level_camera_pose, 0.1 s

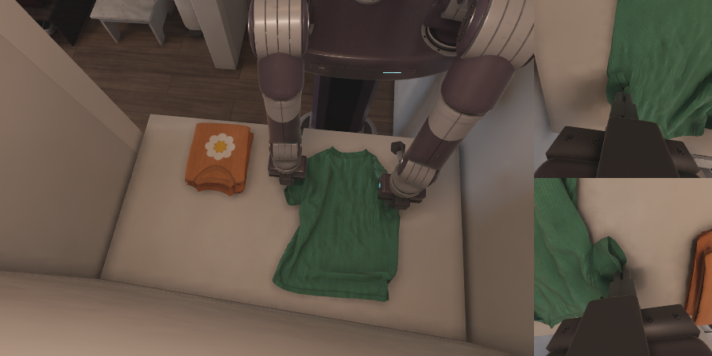R -21 879 313, 0 100 -1, -99 0 14, 3. L 240 836 231, 2 100 -1, -99 2 14, 4. Base. Camera 916, -9 94 34, 100 9 0
R495720328500600499401500514003 L560709308502600499401502514004 B500500500

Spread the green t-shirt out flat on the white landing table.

R493719328500600499401500514004 L563707309504600499401504514005
